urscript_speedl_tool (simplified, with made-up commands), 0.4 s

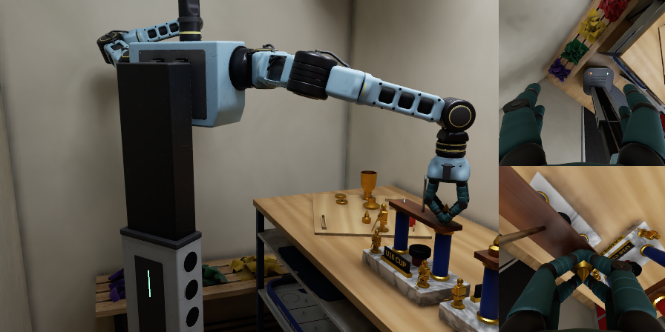R 425 348 977, 1 100 0, 89 -1 -46, 0, tips 20 0 129, 19 6 131, -19 4 130, -19 -2 129. L -202 115 1784, 0 100 0, 85 0 -53, 112, tips 19 66 131, 19 -66 131, -19 -66 131, -19 66 131. Base. Camera 534, 0 23 97, 100 1 0

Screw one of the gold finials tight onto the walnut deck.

right: speedl(in_tool([0.002, 0.002, 0.000, 0.01, 0.00, 2.12]), a=5)
right: rq_move(255)
right: set_thumb([0.000, 0.000, 0.000])
right: set_index([0.000, 0.000, 0.000])
right: set_middle([0.000, 0.000, 0.000])
right: set_ring([0.000, 0.000, 0.000])
left: speedl(in_tool([0.000, 0.000, 0.000, 0.00, 0.00, 0.00]), a=5)
left: rq_move(0)
left: set_thumb([0.000, 0.000, 0.000])
left: set_index([0.000, 0.000, 0.000])
left: set_middle([0.000, 0.000, 0.000])
left: set_ring([0.000, 0.000, 0.000])
set_base([0.000, 0.000, 0.000])
